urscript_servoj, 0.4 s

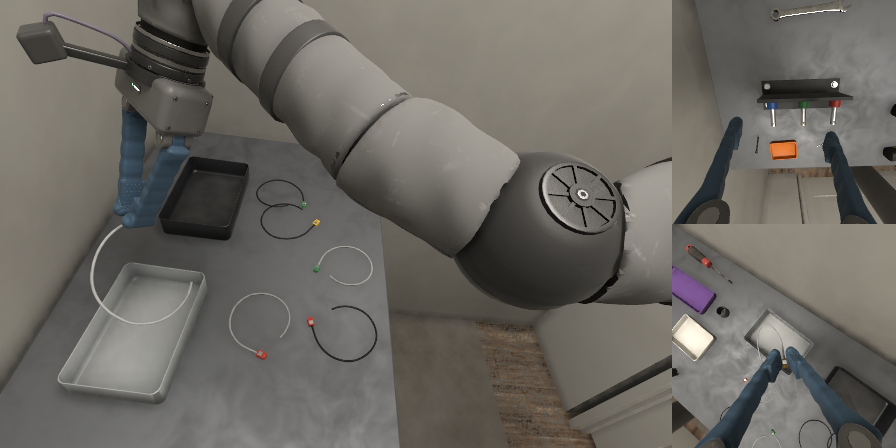R joints 83 -22 67 57 87 125 54, 740 -191 203, 23 34 -91, 82 -57 -1, 7. L joints 74 4 71 88 54 140 40, 441 615 157, 0 0 -100, 0 -100 0, 124. Camera 496 55 518, 6 -69 -72, -97 -22 14
servoj([1.4488, -0.3827, 1.1772, 0.9885, 1.5234, 2.1903, 0.9442]) # right
rq_move(240) # right
servoj([1.2954, 0.0774, 1.2364, 1.5307, 0.9360, 2.4423, 0.6914]) # left
rq_move(0) # left

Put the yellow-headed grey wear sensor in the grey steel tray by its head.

servoj([1.3975, -0.3770, 1.1757, 0.8676, 1.6844, 1.9792, 1.1528]) # right
rq_move(245) # right
servoj([1.2959, 0.0777, 1.2372, 1.5310, 0.9360, 2.4425, 0.6906]) # left
